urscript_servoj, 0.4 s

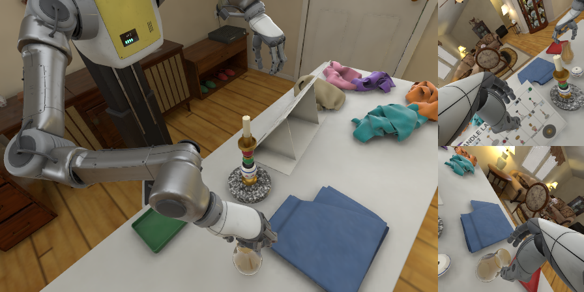R joints 36 50 -33 85 58 -57 4, 734 -382 978, 0 0 -100, 92 39 0, 56, tips 13 15 134, 26 87 135, 7 87 135, -11 43 71. L joints 75 56 -78 131 45 -74 81, 586 83 1144, 0 0 -100, -96 29 0, 38, tips 14 -24 134, 26 -77 135, 7 -78 135, -11 -44 71. Torso joints 865. Camera 848 -564 1492, -44 56 -70, 85 51 -12
servoj([0.6291, 0.8808, -0.5708, 1.4790, 1.0095, -0.9877, 0.0649]) # right
rq_move(118) # right
set_thumb([0.013, 0.015, 0.134]) # right
set_index([0.026, 0.087, 0.135]) # right
set_middle([0.007, 0.087, 0.135]) # right
set_ring([-0.011, 0.043, 0.071]) # right
servoj([1.3093, 0.9765, -1.3619, 2.2842, 0.7938, -1.2880, 1.4153]) # left
rq_move(161) # left
set_thumb([0.014, -0.024, 0.134]) # left
set_index([0.026, -0.077, 0.135]) # left
set_middle([0.007, -0.078, 0.135]) # left
set_ring([-0.011, -0.044, 0.071]) # left
set_torso([0.865])

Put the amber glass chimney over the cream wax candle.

servoj([0.6118, 0.8411, -0.5883, 1.4169, 0.9913, -0.9329, 0.0315]) # right
set_thumb([0.012, 0.015, 0.134]) # right
rq_move(160) # left
set_thumb([0.014, -0.023, 0.134]) # left
